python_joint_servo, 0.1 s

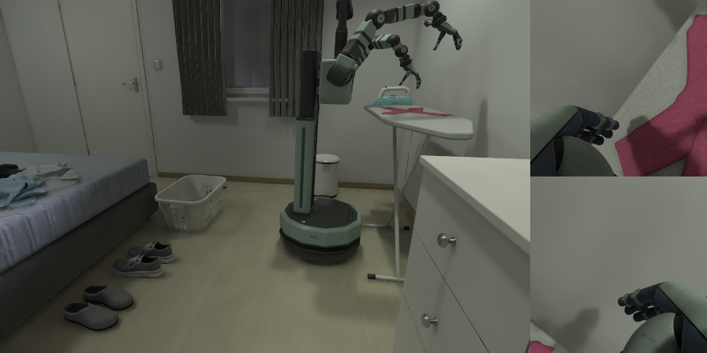R joints 155 -16 32 55 41 -56 -7, 562 13 1203, 0 0 -100, 100 0 0, 81, tips 13 -10 103, 18 89 104, 3 90 105, -11 90 102. L joints 152 44 53 120 70 -15 -15, 444 225 1021, -17 -2 -99, -98 -8 17, 81, tips 13 10 103, 18 -89 104, 3 -89 105, -11 -90 102. Torso joints 652. Base. Camera 204 -1768 1066, -30 90 -32, 95 31 0
right.servo_j([2.703, -0.271, 0.560, 0.968, 0.719, -0.984, -0.128])
right.gripper.move(0.081)
right.move_thumb(0.013, -0.010, 0.103)
right.move_index(0.018, 0.089, 0.104)
right.move_middle(0.003, 0.090, 0.105)
right.move_ring(-0.011, 0.090, 0.102)
left.servo_j([2.658, 0.767, 0.921, 2.095, 1.215, -0.261, -0.263])
left.gripper.move(0.081)
left.move_thumb(0.013, 0.010, 0.103)
left.move_index(0.018, -0.089, 0.104)
left.move_middle(0.003, -0.089, 0.105)
left.move_ring(-0.011, -0.090, 0.102)
torso.move(0.652)
base.move(0.000, 0.000, 0.000)

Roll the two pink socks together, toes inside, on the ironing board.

right.servo_j([2.703, -0.269, 0.561, 0.970, 0.719, -0.983, -0.128])
left.servo_j([2.658, 0.765, 0.921, 2.095, 1.215, -0.261, -0.262])
base.move(0.000, 0.000, 0.073)
